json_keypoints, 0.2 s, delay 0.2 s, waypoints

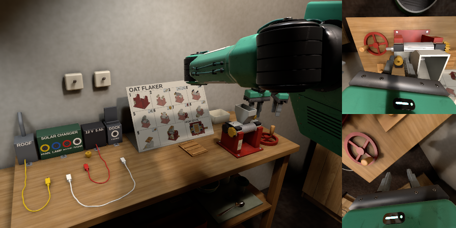R 670 -337 955, 1 0 -100, 94 -33 1, 46. L 567 -112 1007, 0 0 -100, 1 100 0, 29. Base. Camera -281 598 1447, 86 -31 -40, -32 -95 3
{"right": {"points": [668.6, -337.2, 1075.3, 638.8, -326.3, 955.0, 700.7, -348.3, 955.6]}, "left": {"points": [567.3, -111.6, 1127.3, 567.0, -87.4, 1007.3, 566.3, -136.5, 1007.4]}, "base": [0.0, 0.0, 0.000]}

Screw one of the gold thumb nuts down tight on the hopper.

{"right": {"points": [668.4, -337.0, 1075.1, 638.7, -326.8, 954.7, 700.8, -348.1, 955.5]}, "left": {"points": [566.1, -111.0, 1126.7, 550.8, -92.9, 1006.6, 582.1, -130.9, 1006.9]}, "base": [0.5, 0.1, 0.000]}
